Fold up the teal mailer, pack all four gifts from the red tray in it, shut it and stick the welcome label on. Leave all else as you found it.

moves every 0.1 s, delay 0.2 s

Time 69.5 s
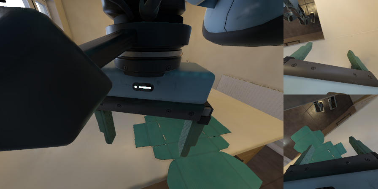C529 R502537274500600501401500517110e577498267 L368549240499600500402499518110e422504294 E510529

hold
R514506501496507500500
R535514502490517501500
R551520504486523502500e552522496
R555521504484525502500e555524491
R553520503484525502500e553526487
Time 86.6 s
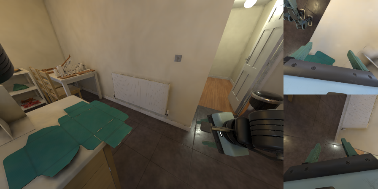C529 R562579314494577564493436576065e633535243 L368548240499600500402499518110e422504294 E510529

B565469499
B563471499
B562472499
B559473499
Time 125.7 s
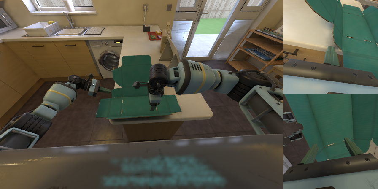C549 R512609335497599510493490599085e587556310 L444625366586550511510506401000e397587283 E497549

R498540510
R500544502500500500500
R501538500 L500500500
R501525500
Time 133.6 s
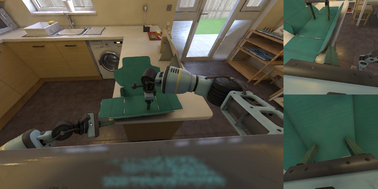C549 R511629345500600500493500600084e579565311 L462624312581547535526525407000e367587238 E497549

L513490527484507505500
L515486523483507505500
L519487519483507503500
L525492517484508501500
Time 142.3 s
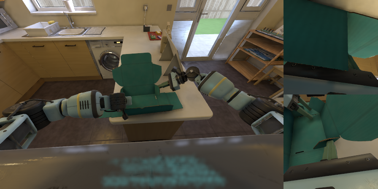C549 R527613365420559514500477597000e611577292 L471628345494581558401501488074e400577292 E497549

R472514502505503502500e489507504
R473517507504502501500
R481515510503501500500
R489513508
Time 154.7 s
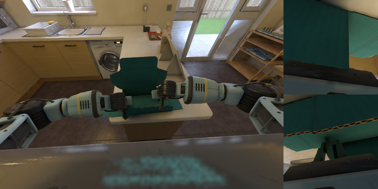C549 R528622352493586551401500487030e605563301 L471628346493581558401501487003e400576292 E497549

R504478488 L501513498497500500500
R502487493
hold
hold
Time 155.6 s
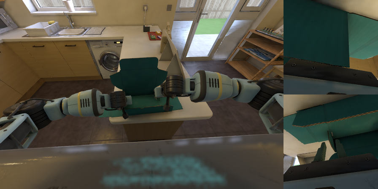C549 R531612346494586550401500487030e611558299 L471628345494583555401501487003e401576292 E497549

R544509477496500499500
R538517472497500499500
R530521469
R514520467
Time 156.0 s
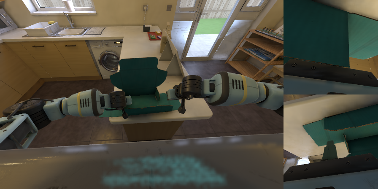C549 R550614337495589544401500488000e626557285 L471628345494583555401501487002e400576292 E497549

R497516468
R481509483
R472504501
R472501516
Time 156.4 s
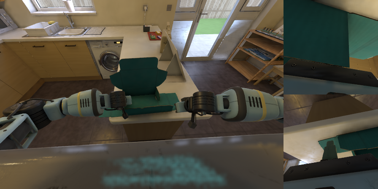C549 R554621323495590544401500488000e629560280 L471628345494583555401501487002e400576292 E497549

R476501523e477501525
R479500527
R479500528
R476500525
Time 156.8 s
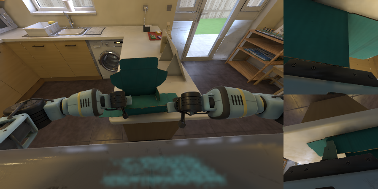C549 R543621330495590544401500489000e619562291 L471628345494583555401501487002e400576292 E497549

R473500520
R470500512
R466501504
R465501495
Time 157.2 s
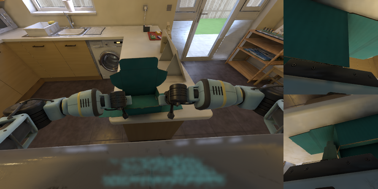C549 R533621339496590543401501489000e608563299 L470628345493583555401501486002e400576292 E497549

R470501487 L502511498500501500500
R480501485
R491501489
R508501503 L501511499
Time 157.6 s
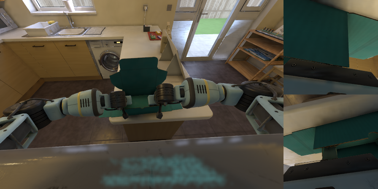C549 R519621336495590543401500488000e598566304 L471628345494583555401501487002e401576292 E497549

R523501516 L500511499
R533501517
R537501508
R536501495
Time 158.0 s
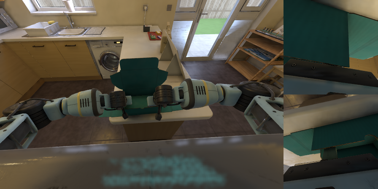C549 R524621338495590543401500488000e604564301 L471628345494583555401501488002e400576292 E497549

R533500488
R520500491
R507501497
hold
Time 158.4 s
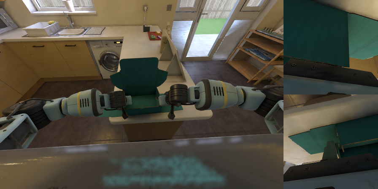C549 R539621336495590544401500488000e616562293 L471628345494583555401501488002e400576292 E497549

hold
R516494508495502505500
R531487515489504511500 L500511499500500498500
R539483518486505514500 L500511499500500497500
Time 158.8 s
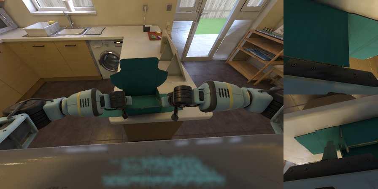C549 R540621335494590543401499488000e619561292 L471628345494583555401501488002e401576292 E497549

R538483517486505514500 L500511499500500497500
R537483518487505513500 L500511499500500496500
R537484518487505513500 L500511499500500496500
R536486516486505512500 L500511499500500496500
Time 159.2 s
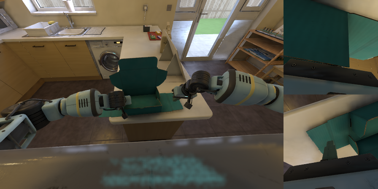C549 R556614342478594526402478498000e629555281 L471628345497583555401504488002e399577291 E497549

R533491515486505512500 L500511499500500497500
R521509511489503509500 L500511499500500497500
R509529505491501506500 L500511499500500496500
R498540501493500504500e491513509 L500511499500500496500
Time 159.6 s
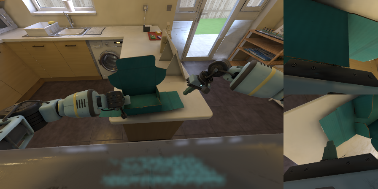C549 R571609349462592510408461510000e631555279 L471628345500583556401509488002e397577290 E497549

R492539500494500503500 L500511499500500496500
R481527499 L500511499500500496500
R474511498
R478489498502499502500 L501511499500500501500
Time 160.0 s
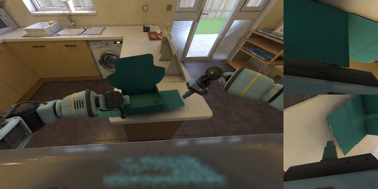C549 R569624349457590500411457514000e627561283 L470628345505583556402514488002e395577288 E497549

R486472500503498505500 L501511499500500504500
R488465501505496507500 L501511499499500506500
R484466501507494508510 L501511499499500507500
R480471502509493508500 L501511499499500508500
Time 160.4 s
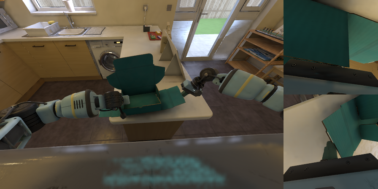C549 R561618348453588502412453511000e628559282 L471628345503583556401511488002e397577290 E497549

R477478503510492509522 L500511499499499508500
R474484504511491510500
R472489505511491509528
R467497506510491508500e492506508
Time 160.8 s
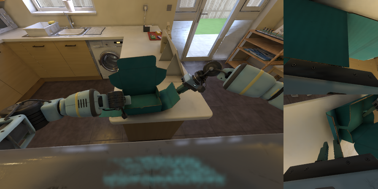C549 R552606349442581508419442494025e628559282 L471628345495583555401502488002e400576292 E497549

R464503506510492508525e490508511
R468509506508496506500e490511509
R474513505507499503503
R477512503507500500500
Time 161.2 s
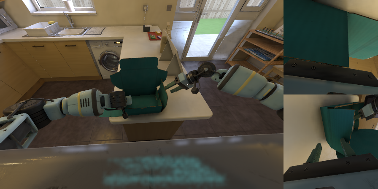C549 R538605351431572512428435475064e624562285 L471628345494583555401501487002e401576292 E497549

R477513501506501497495
R478513499507503493500
R481512499507504490496
R487510498507505488500
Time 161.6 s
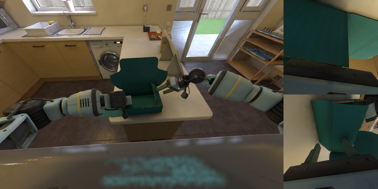C549 R528610352433571520427439469062e620564289 L471628345494583555401501487002e400576292 E497549

R493509498506506486496
R498509499506507485500
R499510499506508485496
R500512499507508485500
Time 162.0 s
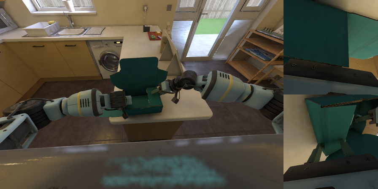C549 R523613351448579533415457470055e616563293 L471628345494583555401501487002e400576292 E497549

R500516498506508486495
R501520498504508485500
R501522498503508485495
R502524499502509485500
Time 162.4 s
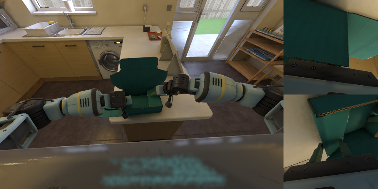C549 R524616350470583547405478478048e610564298 L471628345494583555401501487002e400576292 E497549

R501524499501508486500
R501517500500505491500
hold
hold
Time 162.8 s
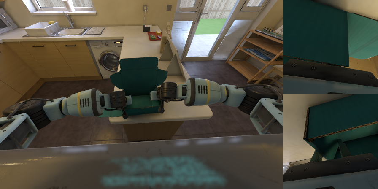C549 R524624349493585552401499488044e601567302 L471628345494583555401501487002e401576292 E497549

hold
hold
hold
hold
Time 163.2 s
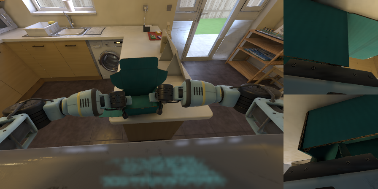C549 R524625349494585552401500489043e601567302 L471628345494583555401501487002e400576292 E497549

hold
R504501501499500500490
R506501501499500500490
R508501502500501500478
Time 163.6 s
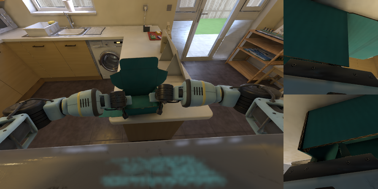C549 R525625349494586551401499489041e602567302 L471628345494583555401501487002e401576292 E497549

R507503502500501500490
R503508501500499500493 L500511499
R504512501500500499491
R503511501
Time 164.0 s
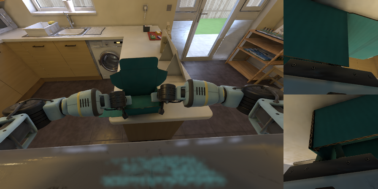C549 R527626350494586551401500489018e604567301 L471628345494583555401501487002e401576292 E497549

R501510501500500500492
R501509501500499500492
R501509501500499500493
R499509501501499501495
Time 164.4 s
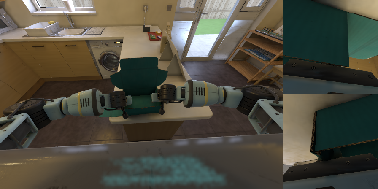C549 R528627350495586550400501490009e604567301 L471628345494583555401501487002e401576292 E497549

hold
hold
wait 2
R498515501501499501509 L500511499500500501509
R498519501
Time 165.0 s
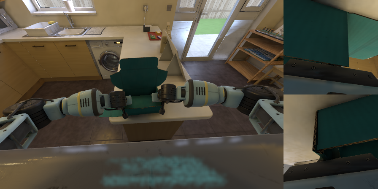C549 R529627350495586550400500490008e604567301 L471628345494583555401501487002e400576292 E497549

R499520501501499501509
L500510499500500501509
hold
hold
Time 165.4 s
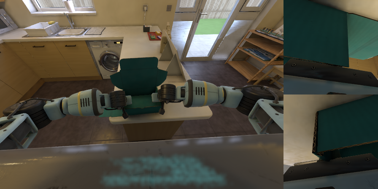C549 R528628350495587550401500490010e604567301 L471629346494584554401501488003e401576293 E497549

hold
R499518502
R499519502
R499520502
R499521502
hold
R499522502
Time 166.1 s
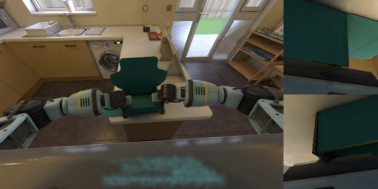C549 R528628350495587549401500490010e604567301 L471629346494584554401501488003e401576293 E497549

hold
hold
R499522502503500500490 L500510500501500501490
hold
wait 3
